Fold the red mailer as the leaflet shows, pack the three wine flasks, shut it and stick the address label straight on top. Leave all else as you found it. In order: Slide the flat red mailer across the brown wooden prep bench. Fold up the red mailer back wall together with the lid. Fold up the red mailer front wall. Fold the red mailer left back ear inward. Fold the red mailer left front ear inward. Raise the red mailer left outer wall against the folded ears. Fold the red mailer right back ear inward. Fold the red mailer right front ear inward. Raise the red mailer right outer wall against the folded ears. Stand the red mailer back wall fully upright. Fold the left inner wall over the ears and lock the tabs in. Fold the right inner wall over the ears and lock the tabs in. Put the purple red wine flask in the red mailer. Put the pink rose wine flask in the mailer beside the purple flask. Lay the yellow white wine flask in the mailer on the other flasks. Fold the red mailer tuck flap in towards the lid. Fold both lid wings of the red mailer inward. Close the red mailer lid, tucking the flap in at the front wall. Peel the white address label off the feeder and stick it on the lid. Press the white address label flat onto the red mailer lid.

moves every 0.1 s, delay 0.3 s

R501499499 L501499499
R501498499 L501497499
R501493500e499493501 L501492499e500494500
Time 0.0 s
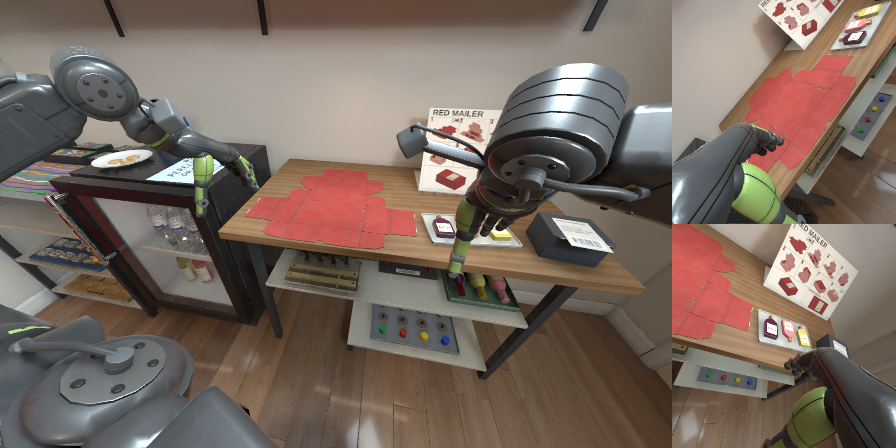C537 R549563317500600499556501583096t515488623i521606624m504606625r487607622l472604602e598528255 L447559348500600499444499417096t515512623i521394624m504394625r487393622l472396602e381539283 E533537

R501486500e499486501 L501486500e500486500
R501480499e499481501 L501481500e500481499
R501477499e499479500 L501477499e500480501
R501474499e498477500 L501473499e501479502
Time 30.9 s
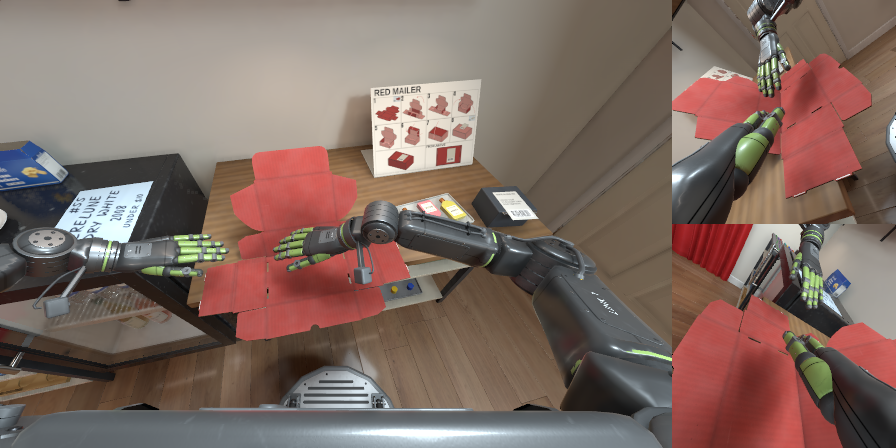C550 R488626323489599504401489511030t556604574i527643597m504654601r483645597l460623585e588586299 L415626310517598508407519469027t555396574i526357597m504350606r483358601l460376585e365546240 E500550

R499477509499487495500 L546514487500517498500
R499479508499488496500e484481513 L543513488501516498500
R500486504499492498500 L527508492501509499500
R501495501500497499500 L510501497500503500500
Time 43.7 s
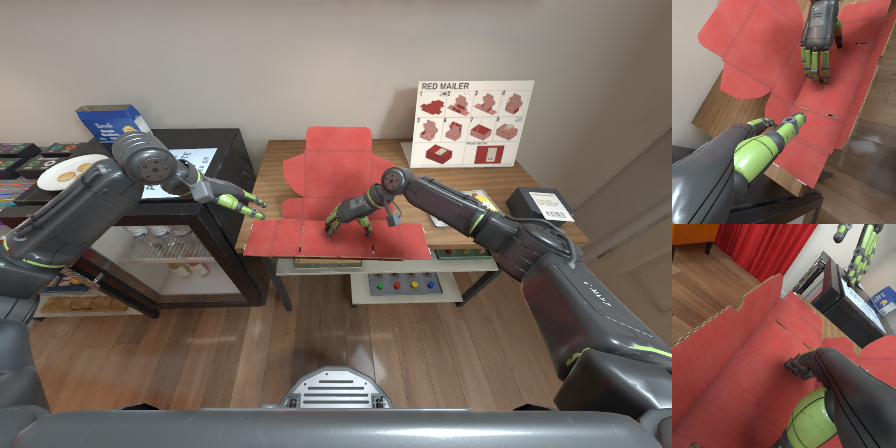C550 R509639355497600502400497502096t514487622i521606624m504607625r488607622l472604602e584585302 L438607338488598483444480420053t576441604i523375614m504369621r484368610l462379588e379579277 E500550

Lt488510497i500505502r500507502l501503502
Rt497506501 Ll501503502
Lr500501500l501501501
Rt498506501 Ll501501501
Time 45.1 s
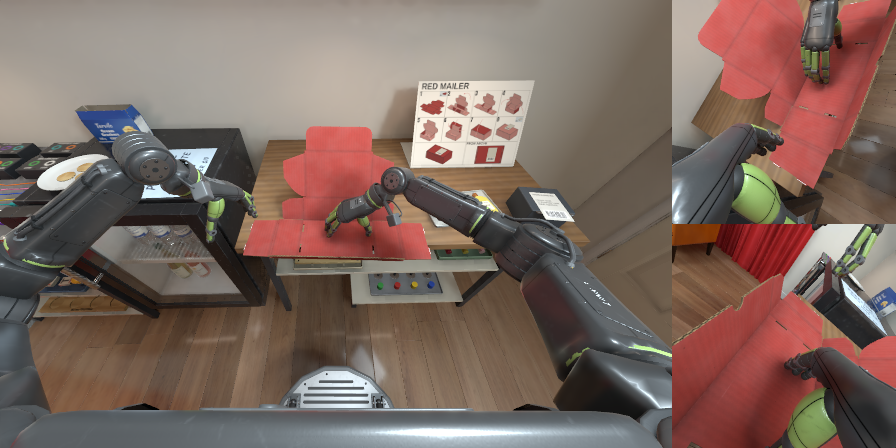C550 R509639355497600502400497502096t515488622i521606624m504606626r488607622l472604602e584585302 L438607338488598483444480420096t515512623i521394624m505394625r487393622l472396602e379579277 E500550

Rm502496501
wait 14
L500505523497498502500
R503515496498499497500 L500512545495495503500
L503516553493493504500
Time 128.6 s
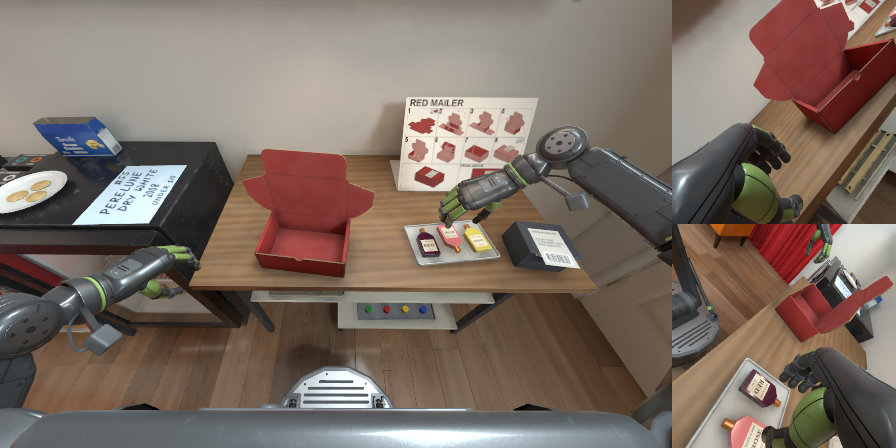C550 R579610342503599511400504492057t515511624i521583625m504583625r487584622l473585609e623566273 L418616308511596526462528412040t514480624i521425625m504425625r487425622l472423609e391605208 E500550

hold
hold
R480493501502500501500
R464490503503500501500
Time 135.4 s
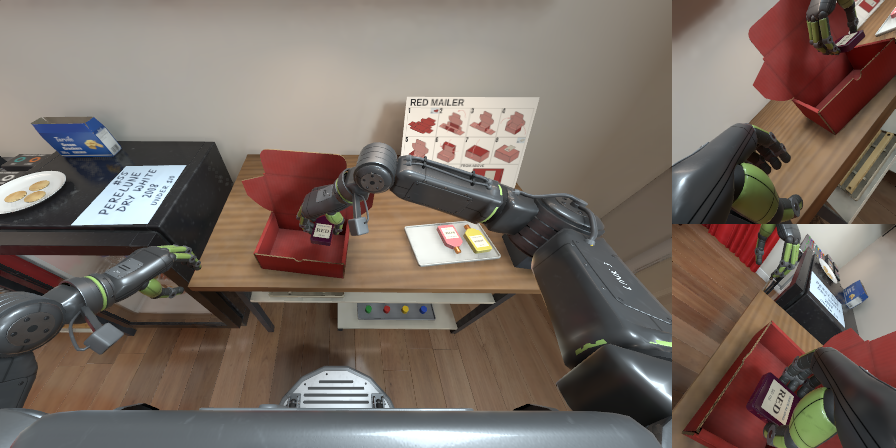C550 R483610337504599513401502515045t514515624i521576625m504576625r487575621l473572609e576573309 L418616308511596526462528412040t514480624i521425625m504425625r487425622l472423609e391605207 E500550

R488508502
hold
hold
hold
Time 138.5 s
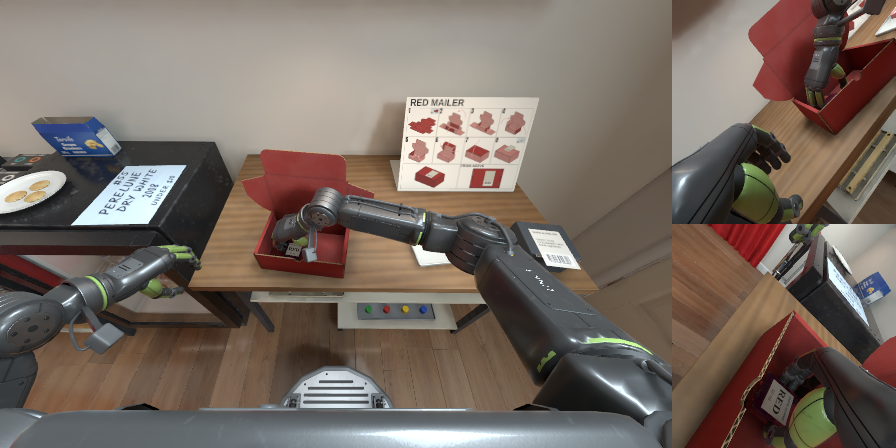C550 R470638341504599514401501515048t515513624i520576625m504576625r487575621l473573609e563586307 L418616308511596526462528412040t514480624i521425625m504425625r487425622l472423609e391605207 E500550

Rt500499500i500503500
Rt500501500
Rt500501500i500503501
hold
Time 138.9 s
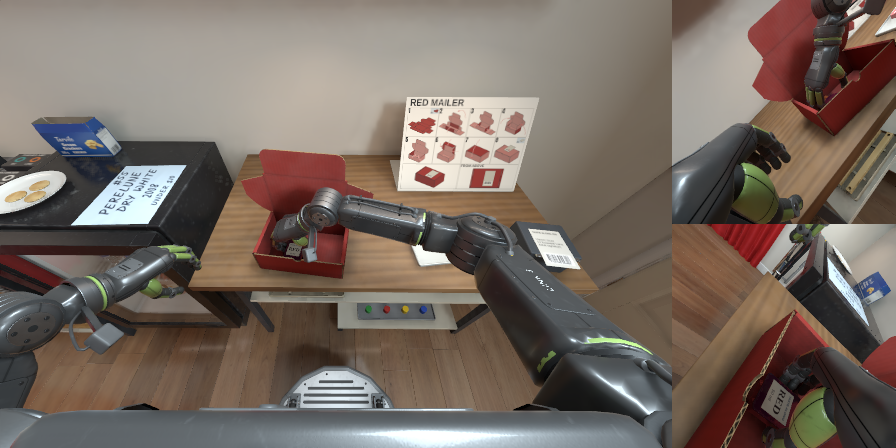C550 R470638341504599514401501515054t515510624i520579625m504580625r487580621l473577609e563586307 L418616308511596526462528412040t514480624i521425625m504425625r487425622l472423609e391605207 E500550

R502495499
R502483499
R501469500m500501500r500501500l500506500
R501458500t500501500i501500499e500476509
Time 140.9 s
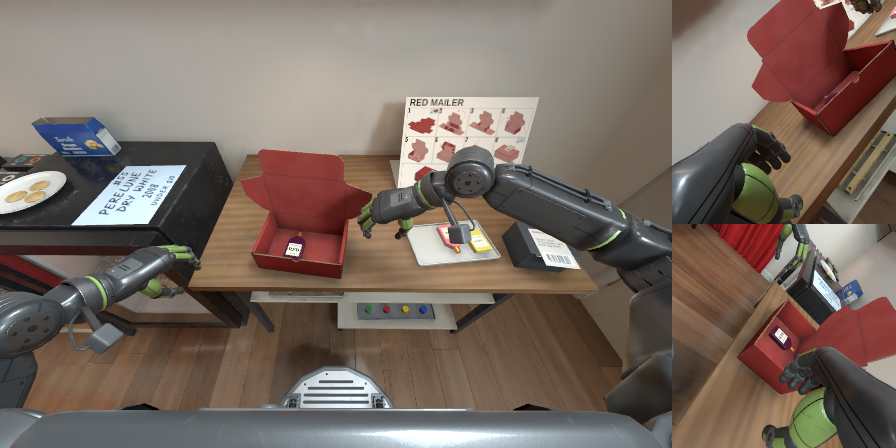C550 R533608330502599514401500512053t515513624i521581625m504581625r487581621l473583609e616569281 L418616308511596526462528412040t514480624i521425625m504425625r487425622l472423609e391605207 E500550

R551500520500494499500e507494490
R550501523500493499500e503496496
R550500524500492499500e499499502
R549500523500493499500e496498508
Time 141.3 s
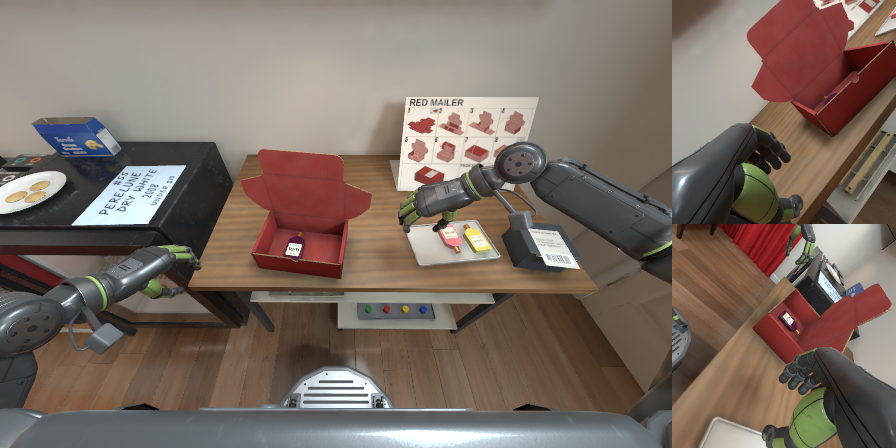C550 R559608338501599514400501503053t515513624i521581625m504581625r487581621l473583609e622567272 L418616308511596526462528412040t514480624i521425625m504425625r487425622l472423609e391605207 E500550

R545505521500494498500
R537513518500494498500
R525513512500496499500
R511507504
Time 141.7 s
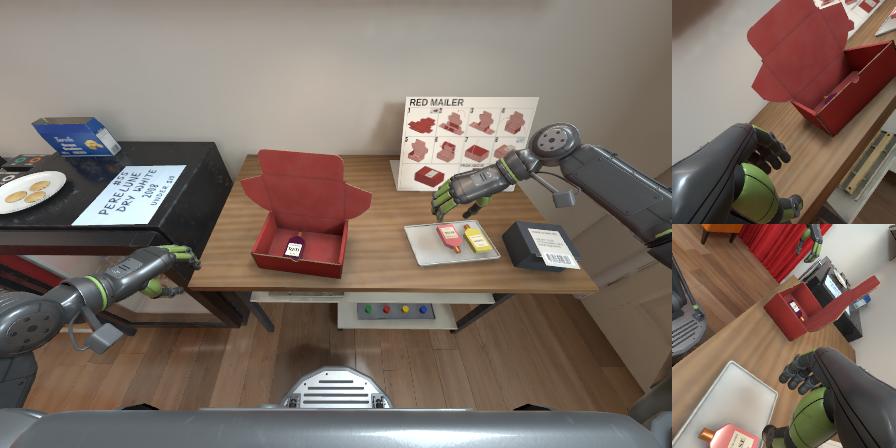C550 R578609347500599514400501493053t515513624i521581625m504581625r487581621l473583609e621567275 L418616308511596526462528412040t514480624i521425625m504425625r487425622l472423609e391605207 E500550

R502501500
hold
hold
hold
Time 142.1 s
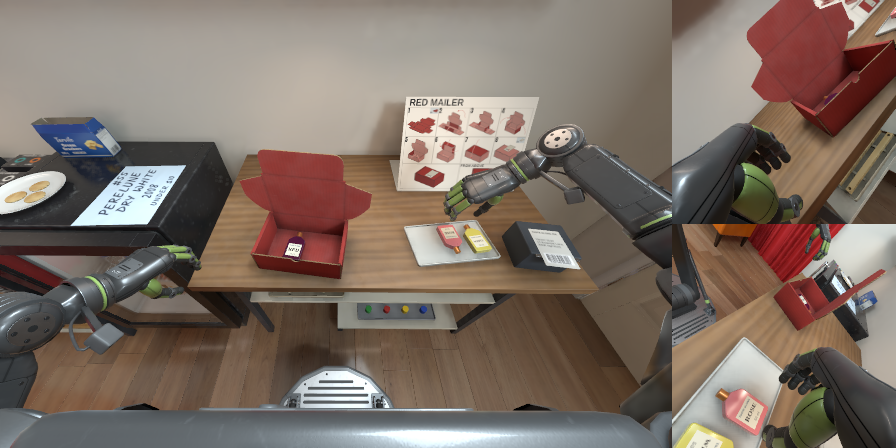C550 R585613350500599514401502490053t515513624i521581625m504581625r487581621l473583609e619568277 L418616308511596526462528412040t514480624i521425625m504425625r487425622l472423609e391605207 E500550

hold
R499499500
hold
R499499500
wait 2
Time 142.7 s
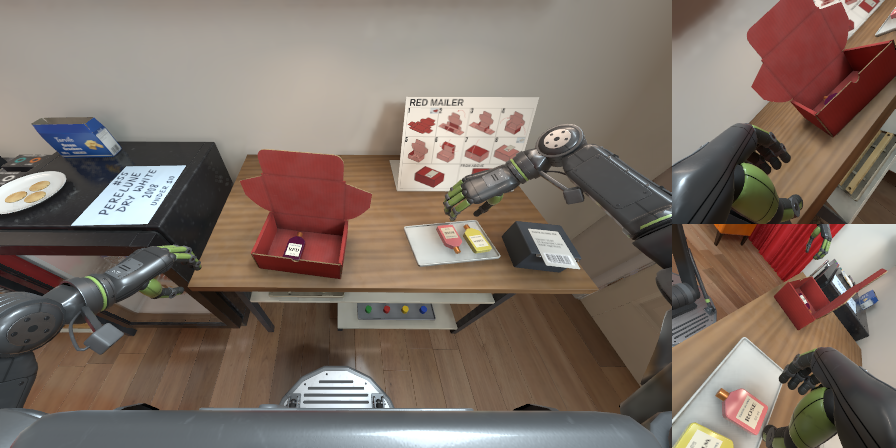C550 R584613350501599514401502490053t515513624i521581625m504581625r487581621l473583609e619568277 L418616308511596526462528412040t514480624i521425625m504425625r487425622l472423609e391605207 E500550

R499515500500498500500t500498500i500502500m500502500r500503500l500502500
R499530500500497500500
R499530499500498500500
R499523500501499500500
R499519499
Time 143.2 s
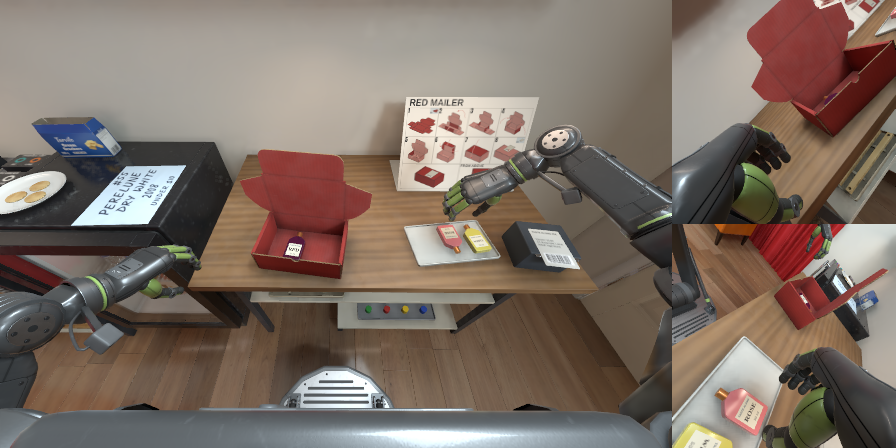C550 R584618350500599514401502488055t515512624i521581625m504582625r487582621l473584609e618571278 L418616308511596526462528412040t514480624i521425625m504425625r487425622l472423609e391605207 E500550

R500516499
R500515499
R500513500
R500511500
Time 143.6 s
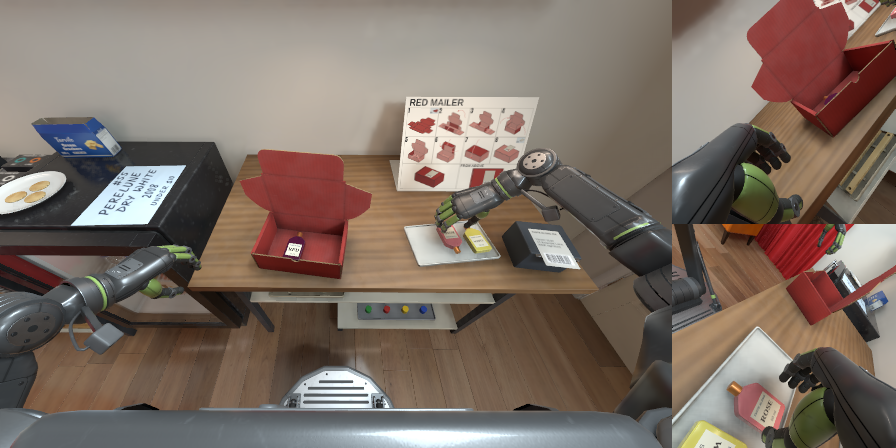C550 R584628350500599514401502486056t515511624i521582625m504583625r487584621l473585609e617574278 L418616308511596526462528412040t514480624i521425625m504425625r487425622l472423609e391605207 E500550

R500508500
R499506499500499500500e499500502
R498505499e499500502
R498504500e499500501
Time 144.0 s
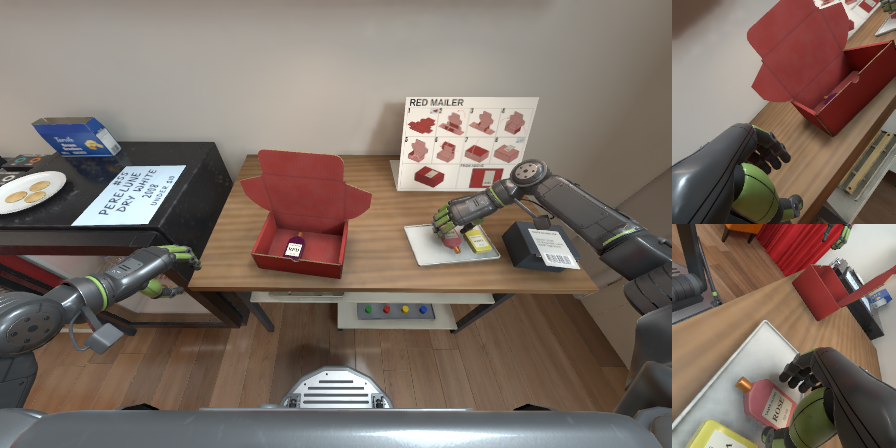C550 R584634350500599514401502486056t515511624i521582625m504583625r487584621l473585609e616576278 L418616308511596526462528412040t514480624i521425625m504425625r487425622l472423609e391605207 E500550

R498504499
R499502499
hold
Rt500501500i500501501
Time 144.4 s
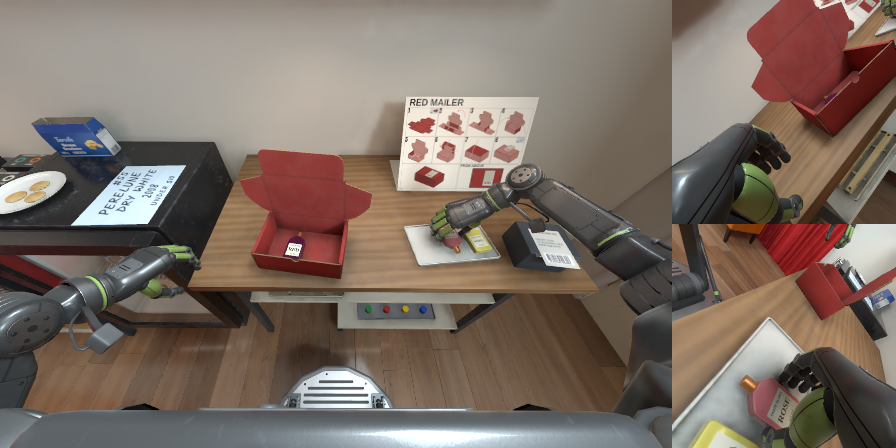C550 R583637350500599514401502486057t515510624i521582625m504583625r487584621l473585609e615576279 L418616308511596526462528412040t514480624i521425625m504425625r487425622l472423609e391605207 E500550

hold
Ri500495500m500495500r501495500l500496500
Ri500495500
Rm500495500r500495500l500496500
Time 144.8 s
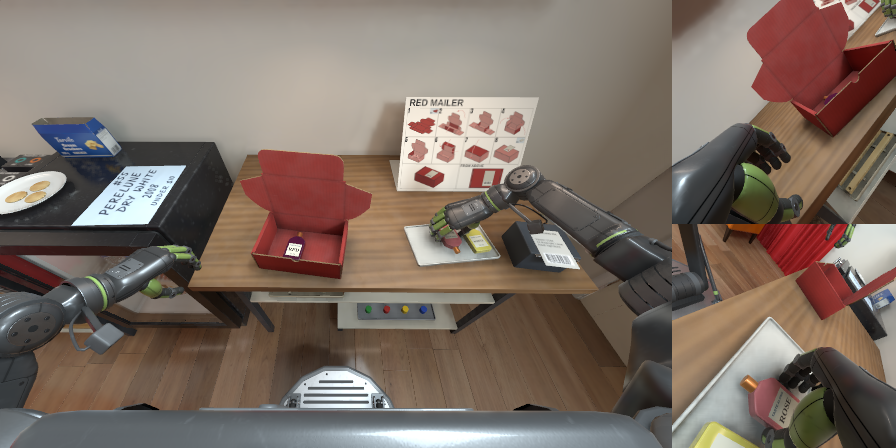C550 R583637350500599514401502486056t515510624i521581626m504582625r487583621l473585609e615577279 L418616308511596526462528412040t514480624i521425625m504425625r487425622l472423609e391605207 E500550

Ri500495500m500495500r500495500l500496500
Ri500495500m500495500r500495500
Ri500495500m500495500r500495500l500496500
Ri500495500m500495500r500495500l499496500
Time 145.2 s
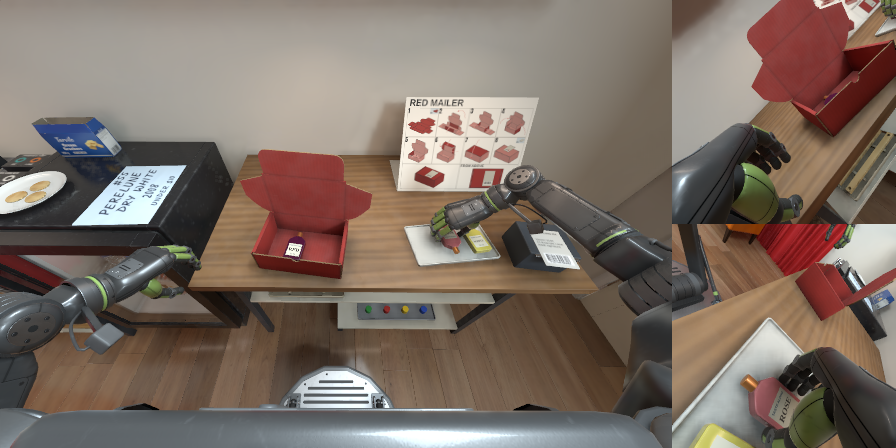C550 R583637350500599514401502486052t515511624i521580626m504576625r488577621l473580609e616577279 L418616308511596526462528412040t514480624i521425625m504425625r487425622l472423609e391605207 E500550

Ri500494500m500501500r500495500
Rm500501500r500495500l500496500
Ri500494500r499500500l500496500
Ri500493499r500501500l500495500
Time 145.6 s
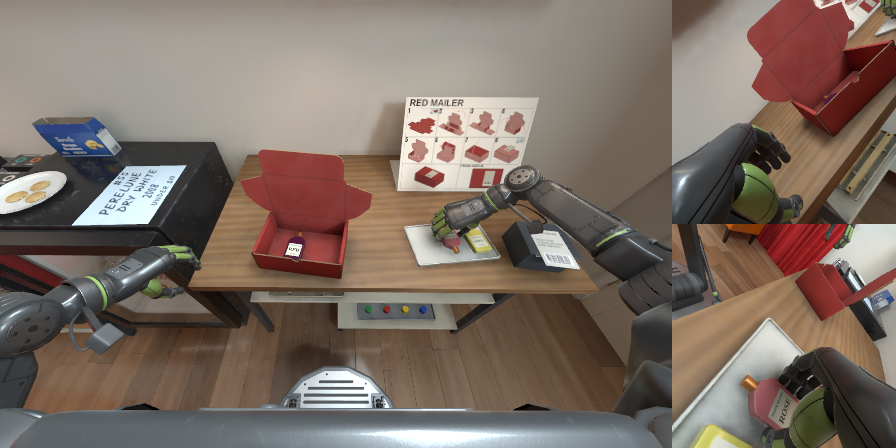C550 R583637350499599514401502486050t515510624i521578626m504573625r488571622l472575609e616577279 L418616308511596526462528412040t514480624i521425625m504425625r487425622l472423609e391605207 E500550

Rl500495500
Ri500493500l500495500
Rt500506500i500498500m500499500r500499500l500501500
Rt501512499i500495499m500497499
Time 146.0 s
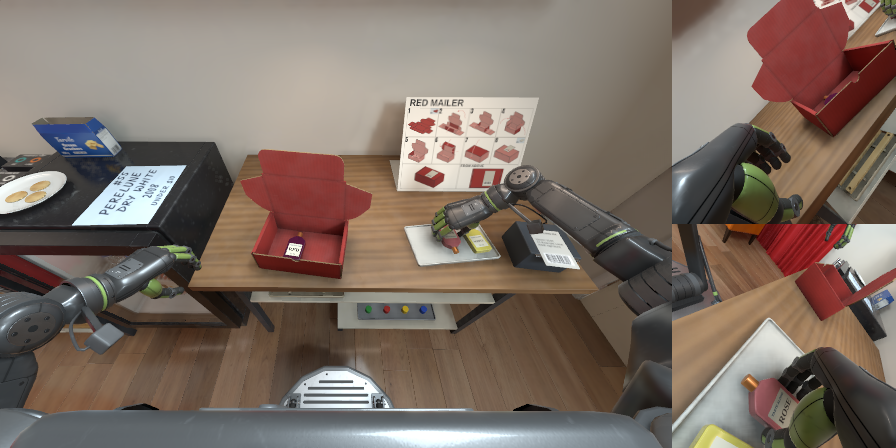C550 R583637350500599514401502486049t515510624i521574626m504574625r487571622l472569609e616577279 L418616308511596526462528412040t514480624i521425625m504425625r487425622l472423609e391605207 E500550

Rt501517498i500492498m500496499r500498499
Ri500491498r500497499
Rt500516498i500489498m500494499l500498500
hold
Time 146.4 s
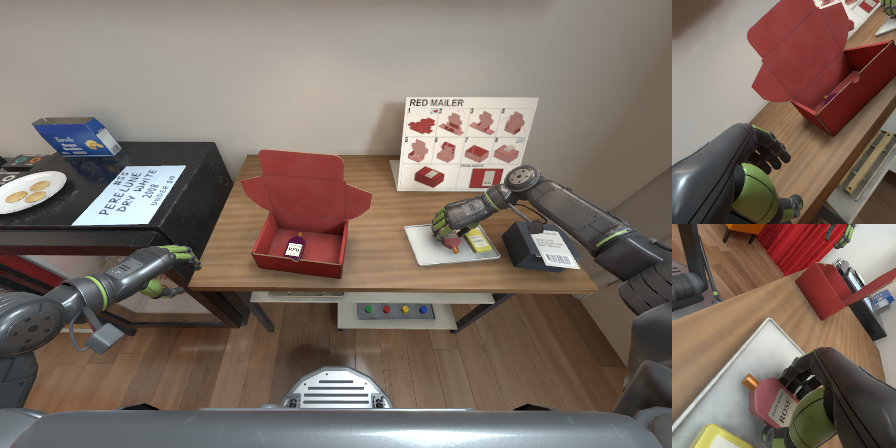C550 R583637350500599514401502486046t516513624i521574626m504573625r487571622l472570609e616577279 L418616308511596526462528412040t514480624i521425625m504425625r487425622l472423609e391605207 E500550

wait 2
R501497500
R502493500
R501488499
R500485499
R499479499
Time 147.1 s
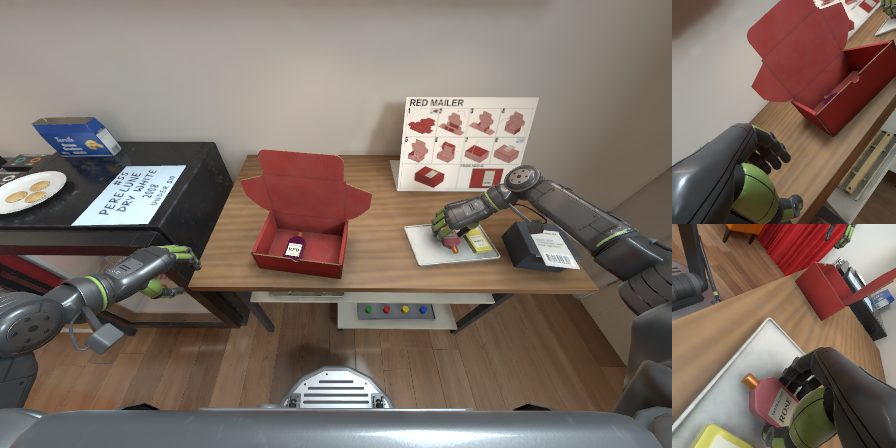C550 R583637350500599514401502486045t516513624i521573626m504572625r487571621l472568609e616576279 L418616308511596526462528412040t514480624i521425625m504425625r487425622l472423609e391605207 E500550

R499473499
R499463499
R497456498500501500500
R488457493500502500500
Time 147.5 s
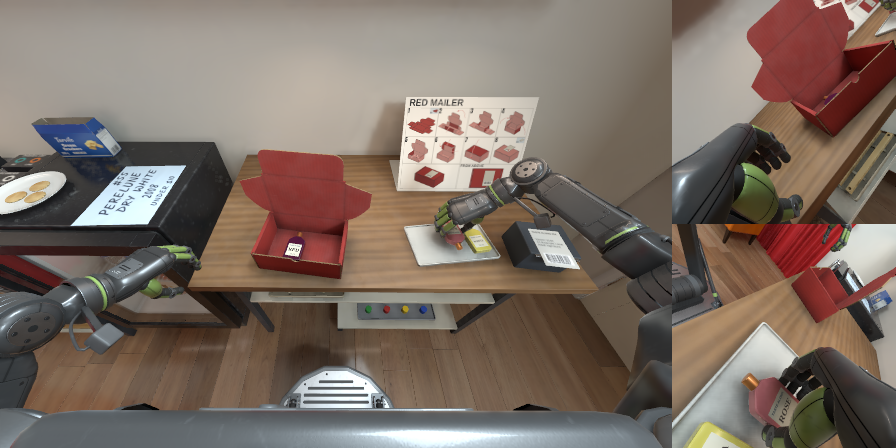C550 R583627350500599514401502486045t516513624i521573626m504572625r487571621l472568609e617573278 L418616308511596526462528412040t514480624i521425625m504425625r487425622l472423609e391605207 E500550

R476464487500504500500
R465476482500506500500t499516498e508491490
R457488479500507501500e507493491
R454496477499508501500
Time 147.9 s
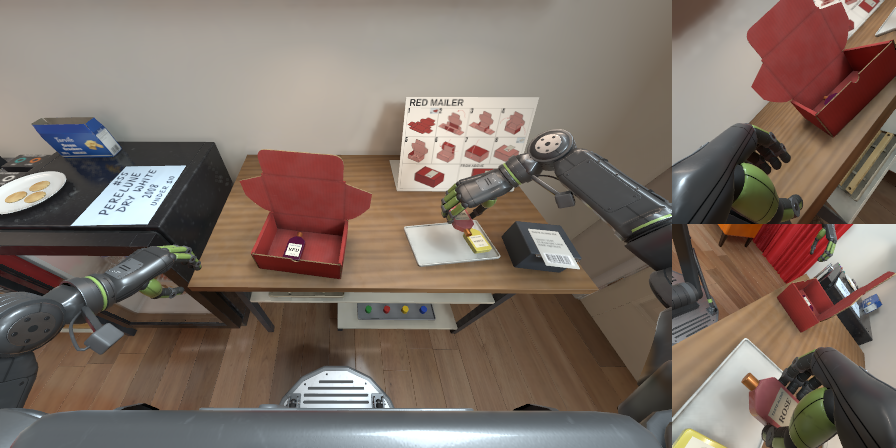C550 R579612348501599514401502488045t516513624i521573626m504572625r487571621l472568609e619568276 L418616308511596526462528412040t514480624i521425625m504425625r487425622l472423609e391605207 E500550

R454499477500508501500
R453501478500508501500
R453501479500508501500
R451501482500507501500
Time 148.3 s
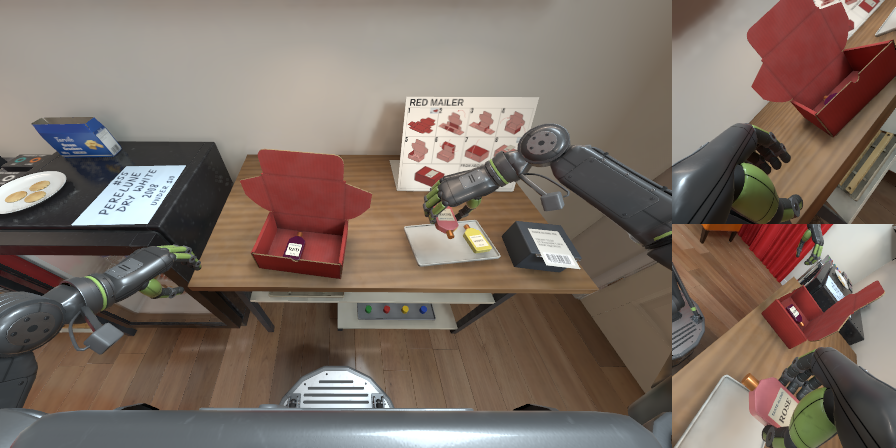C550 R561607339502599514400502499045t515513624i521573626m504572625r487571621l472568609e622566273 L418616308511596526462528412040t514480624i521425625m504425625r487425622l472423609e391605207 E500550

R450501486500506501500
R449501492500505501500
R449501498500504501500e473505532
R449501504500503500500e468503535
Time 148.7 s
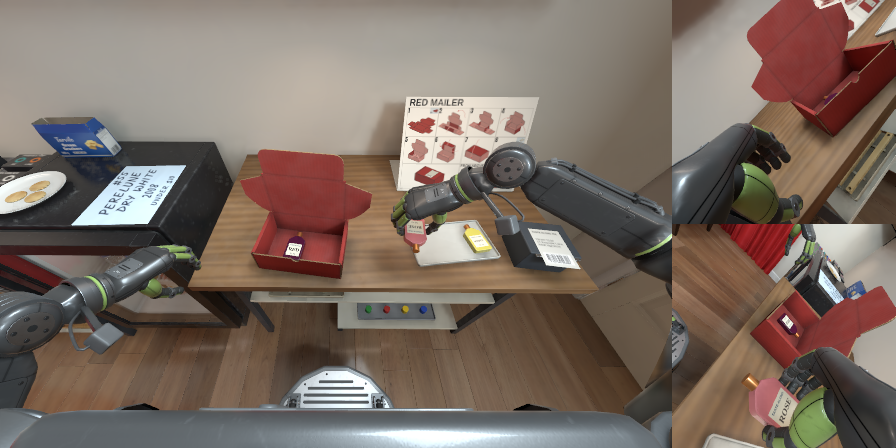C550 R539608331503599514401501510045t515513624i521573626m504572625r487571621l472568609e618569279 L418616308511596526462528412040t514480624i521425625m504425625r487425622l472423609e391605207 E500550

R450502508500502500500
R451502511500501500500
R451502513
R452502515
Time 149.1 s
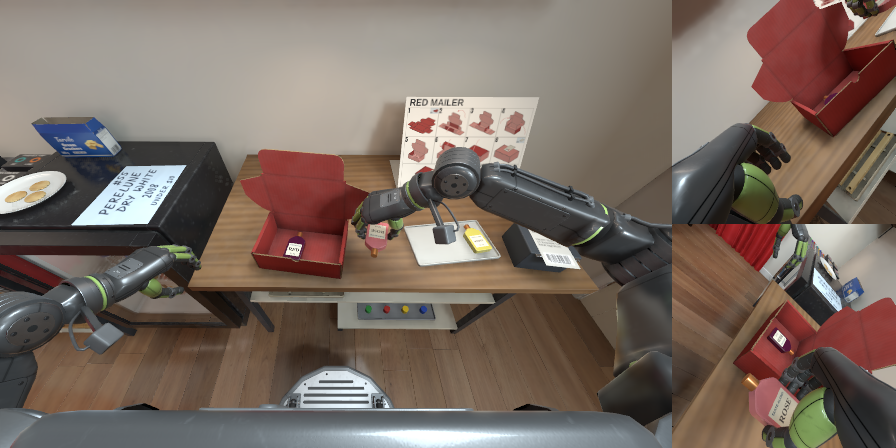C550 R517609331504599514401501515045t515513624i521573626m504572625r487571621l472568609e604571294 L418616308511596526462528412040t514480624i521425625m504425625r487425622l472423609e391605207 E500550

R455503515500500500500
R464508511
R476512507501500500500
R490509503
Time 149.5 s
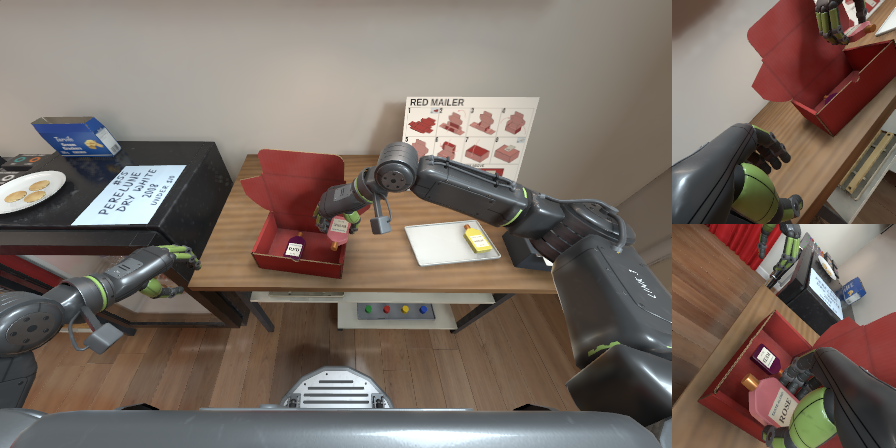C550 R495610338504599513401502516045t515513624i521573626m504572625r487571621l472568609e585573306 L418616308511596526462528412040t514480624i521425625m504425625r487425622l472423609e391605207 E500550

hold
hold
hold
hold
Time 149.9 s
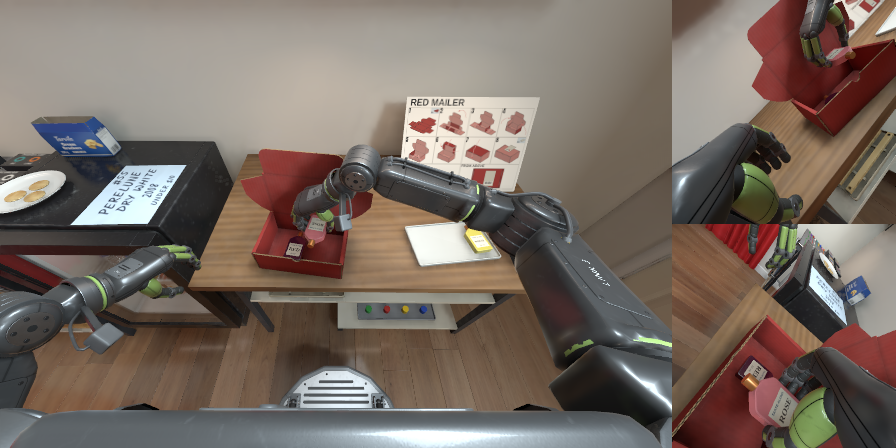C550 R486614341505599513401502516045t515513624i521573626m504572625r487571621l472568609e578574308 L418616308511596526462528412040t514480624i521425625m504425625r487425622l472423609e391605207 E500550

hold
hold
R502499499
hold
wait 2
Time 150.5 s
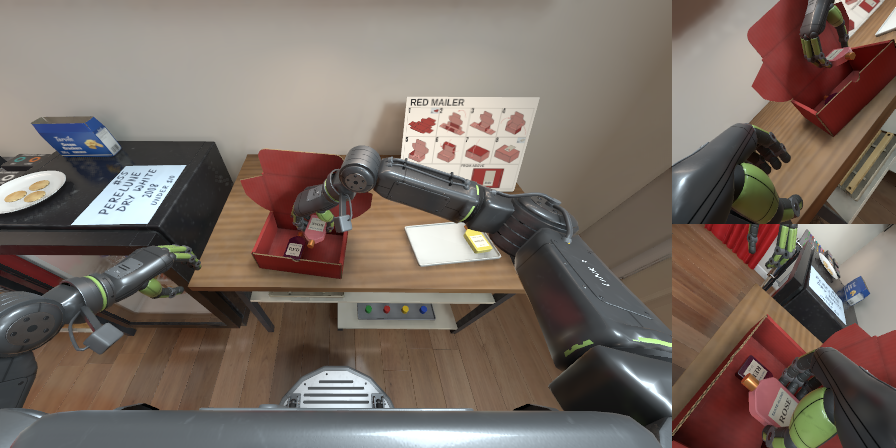C550 R486614341504599514401502516045t515513624i521573626m504572625r487571621l472568609e579575308 L418616308511596526462528412040t514480624i521425625m504425625r487425622l472423609e391605207 E500550

R501512499
R501526500e500510497
R501532500t498516498m501495498r501498500
R502530500
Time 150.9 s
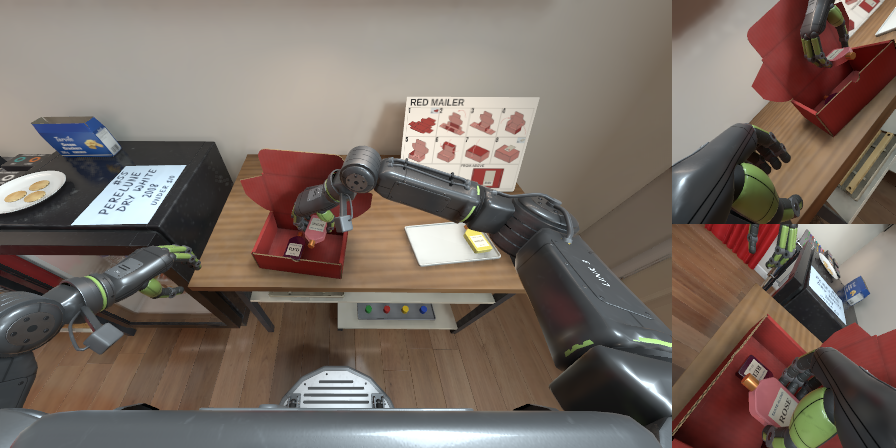C550 R486617341504599514401502516045t515513624i521573626m504572625r487571621l472568609e579576307 L418616308511596526462528412040t514480624i521425625m504425625r487425622l472423609e391605207 E500550

R501525499
R501520499
R501515499
R501512499t501517498
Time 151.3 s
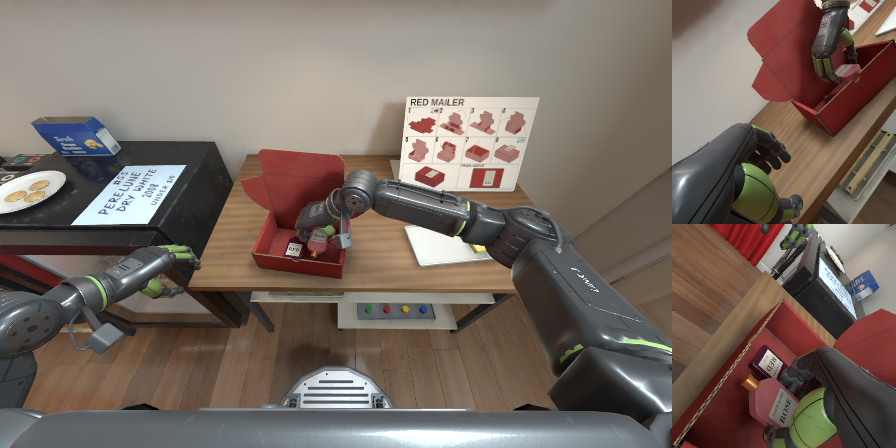C550 R487631341504599514401502516045t514512624i521573626m504572625r488572622l472568609e578582305 L418616308511596526462528412040t514480624i521425625m504425625r487425622l472423609e391605207 E500550

R501511499
R501510499
R501506499
hold
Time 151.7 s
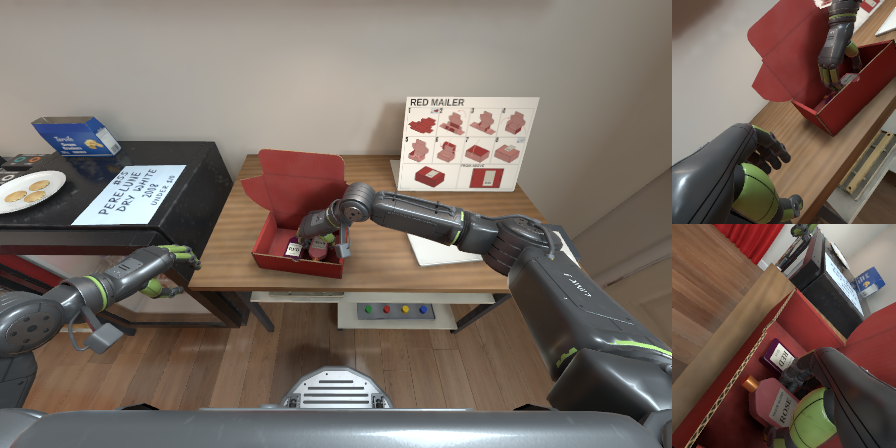C550 R487636341504599514401502516045t514512624i521573626m504572625r488572622l472568609e578585304 L418616308511596526462528412040t514480624i521425625m504425625r487425622l472423609e391605207 E500550

hold
hold
R501499500500500500500
hold
hold
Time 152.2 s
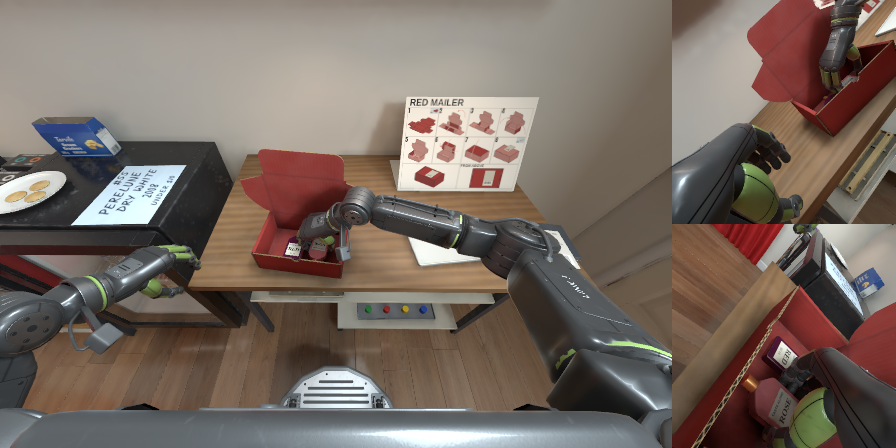C550 R486637341503599514401501516045t515512624i521573625m504572625r488571622l472568609e578586304 L418616308511596526462528412040t514480624i521425625m504425625r487425622l472423609e391605207 E500550

hold
hold
R501499499500500500500t502517498m500496499r500497499
hold
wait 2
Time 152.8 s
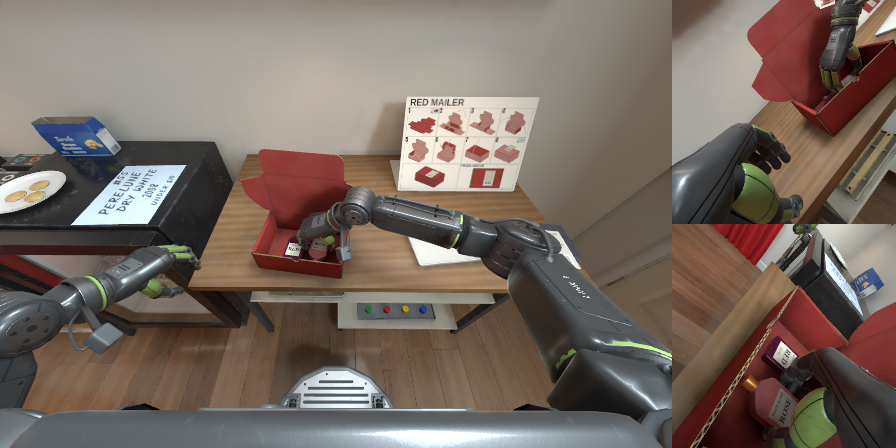C550 R487637341503599515401501516045t515512624i521573625m504572625r488571622l472568609e578586304 L418616308511596526462528412040t514480624i521425625m504425625r487425622l472423609e391605207 E500550

Rt500514499i499493499r500499500
Rt500505500i500497500m500499500
Rt500499500i500501500m500501500r500501500l500501500
Rt500497500i500503500m500503500r500503500l500503500
Rt500496500i500505500m500505500r500505500l500506500
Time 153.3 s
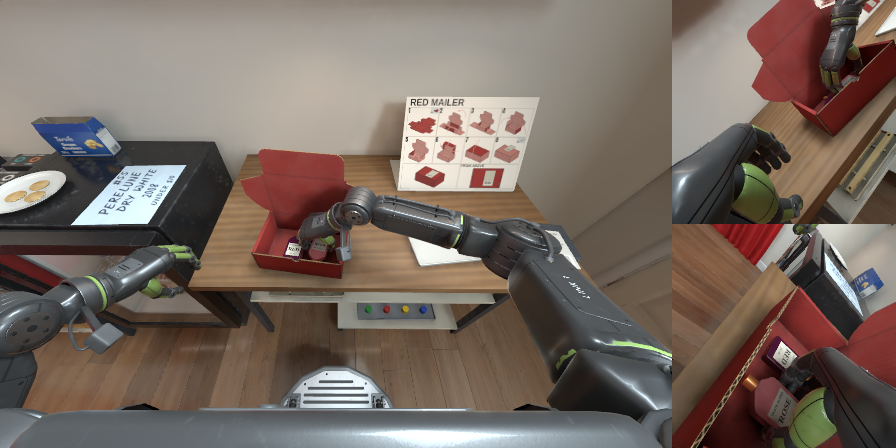C550 R487637341503599515401501516045t516512624i521573626m504572625r488571622l472568609e578586304 L418616308511596526462528412040t514480624i521425625m504425625r487425622l472423609e391605207 E500550

hold
Rt500500499m500503500
Rt500502500m500502500
hold
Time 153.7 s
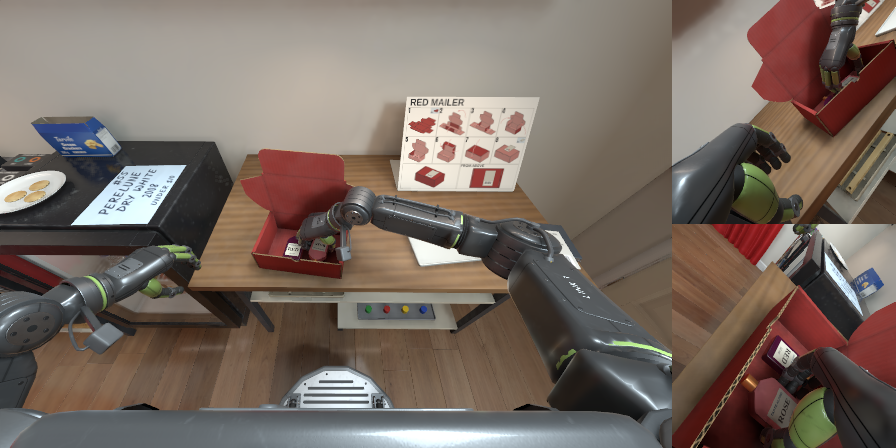C550 R487637341503599514401501516053t516508625i521577626m504576625r488575622l472572610e578586304 L418616308511596526462528412040t514480624i521425625m504425625r487425622l472423609e391605207 E500550

hold
R501498500
R501490499499500499500
R501480499i500503500m500502500r500505500l500504500
R501467498t499502500l500509500
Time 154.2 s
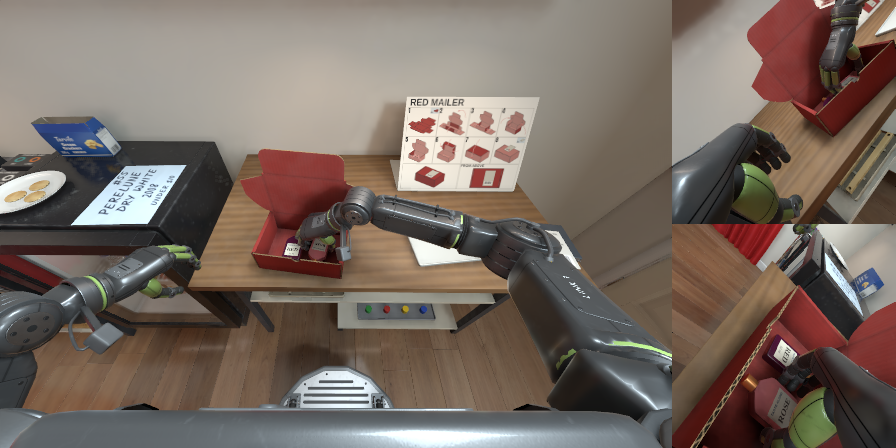C550 R487637341503599514401501516053t516510625i521578626m504578625r488576622l472574609e578586304 L418616308511596526462528412040t514480624i521425625m504425625r487425622l472423609e391605207 E500550

R502457499r500504500
R506451497t499502500m500501501r500502500l500505500
R513451495t500502500
R529464490m500501500
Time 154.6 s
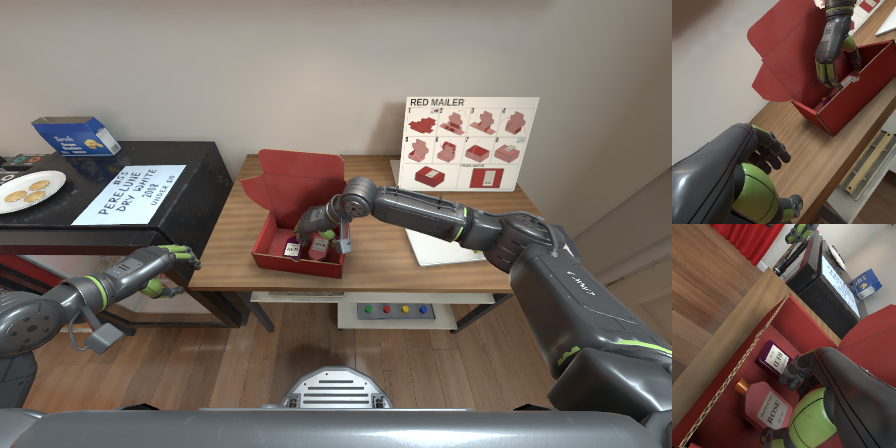C550 R487624341504599514401502516054t515511625i521581626m504580625r488580622l472582610e579579306 L418616308511596526462528412040t514480624i521425625m504425625r487425622l472423609e391605207 E500550

R544481485t500501500e539489485
R552492483e547495476
R554497483500499501500e547497470
R554499485e546496466
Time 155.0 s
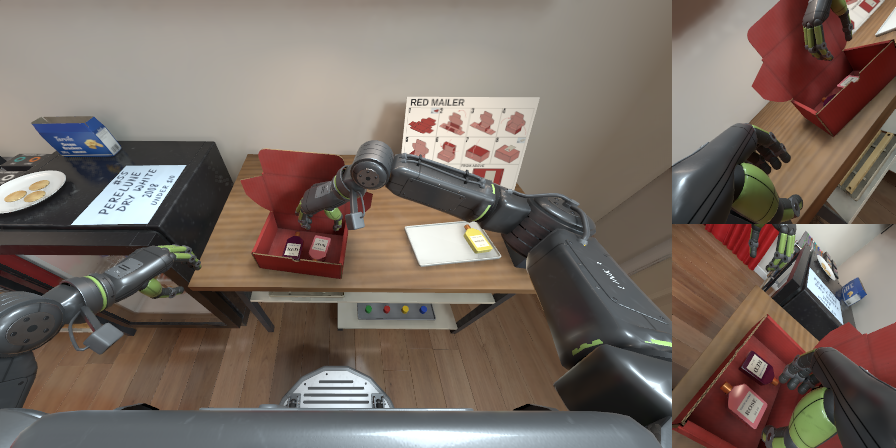C550 R496609338504599514401502516053t515512625i521581626m504581625r488581622l472583610e590572303 L418616308511596526462528412040t514480624i521425625m504425625r487425622l472423609e391605207 E500550

R554500487
R554500491499498500500
R555499496499497500500
R555499501500496500500
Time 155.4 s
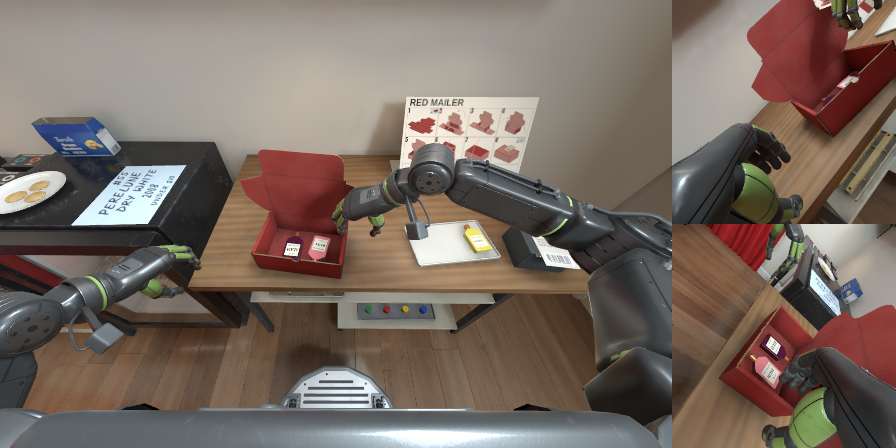C550 R518608331503599514401501515053t515513625i521581626m504581625r488581622l472583610e610570288 L418616308511596526462528412040t514480624i521425625m504425625r487425622l472423609e391605207 E500550

R555500505500495500500
R554501510499495499500
R553500514500494499500
R553501515500493499500
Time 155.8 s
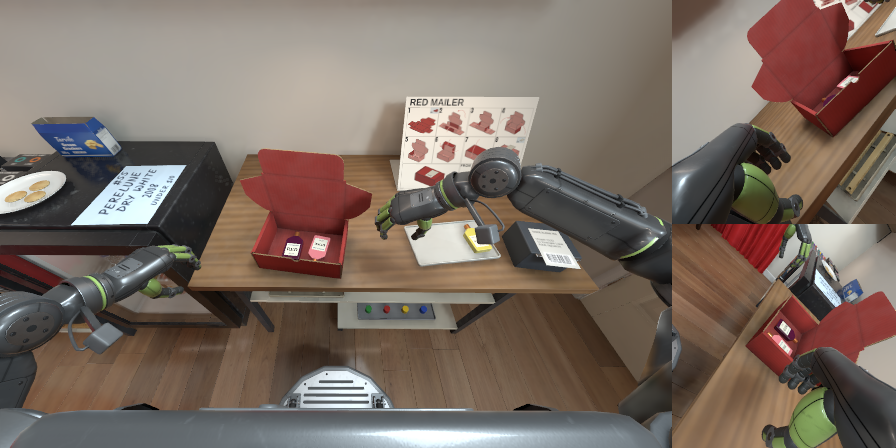C550 R542607330502599514401500510053t515513625i521581626m504581625r488581622l472583610e622568273 L418615308511596526462528412040t514480624i521425625m504425625r487425622l472423609e391605207 E500550

R553501516500493499500e504495493
R552500516500494499500e502495497
R552499516500494499500e499498503
R552500515500493499500e497499507
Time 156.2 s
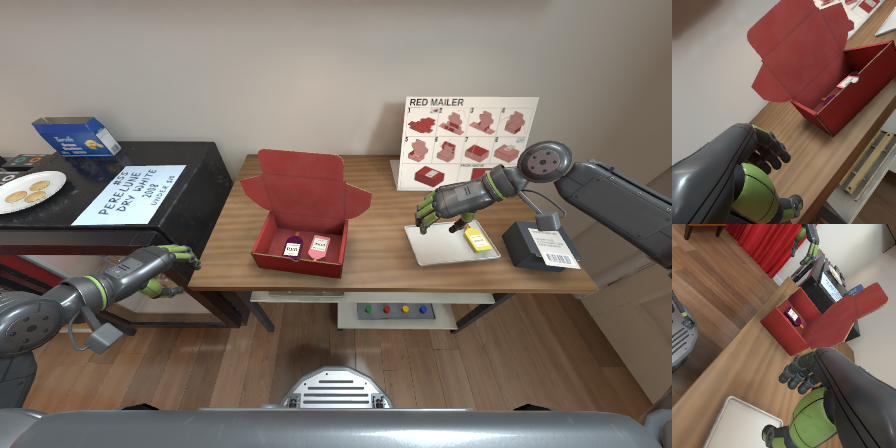C550 R566608335501599514400501501053t515513625i521581626m504581625r488581622l472583610e625566267 L418615308511596526462528412040t514480624i521425625m504425625r487425622l472423609e391605207 E500550

R551501515500493499500
R545508513500495498500
R536515511500496498500
R520511506500497499500
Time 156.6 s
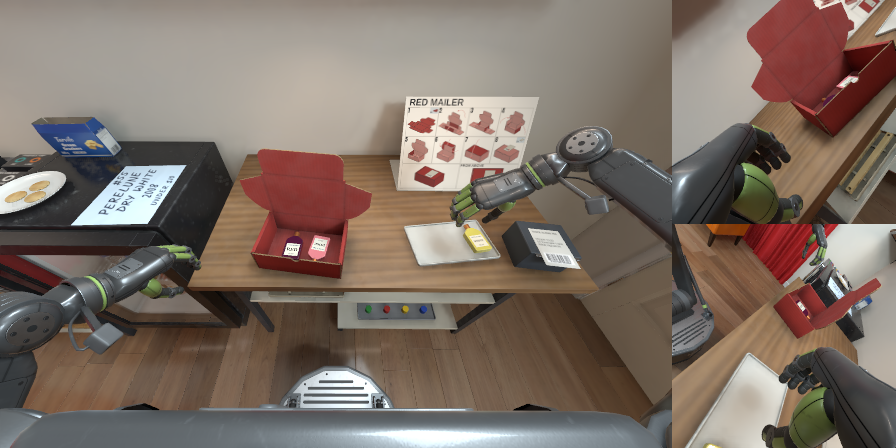C550 R589608342500599514400501491053t515513625i521581626m504581625r488581622l472583610e624565270 L418615308511596526462528412040t514480624i521425625m504425625r487425622l472423609e390605207 E500550

R506503502
hold
R499499499
hold
